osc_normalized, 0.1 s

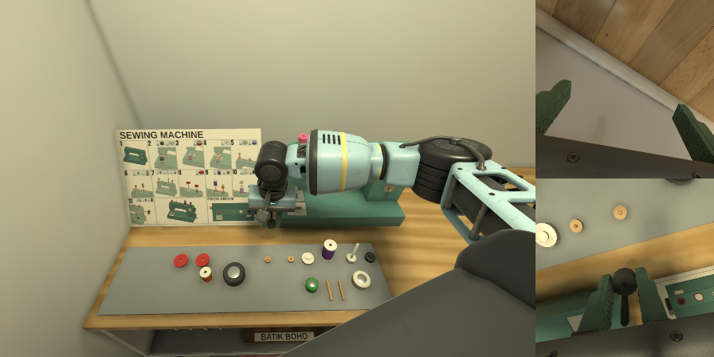R 500 -183 873, 0 1 -100, 40 92 1, 24. L 46 355 372, 3 12 -99, -100 1 -3, 110. Base. Head -22 43. Camera 151 -31 1390, 68 -27 -68, -38 -93 0

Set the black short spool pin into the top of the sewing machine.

[-0.009, -0.152, 0.091, 0.002, -0.003, 0.007, 0.73, 0.000, 0.000, 0.000, 0.000, 0.000, 0.000, -1.00, 0.000, 0.000, 0.000, 0.000, 0.000]
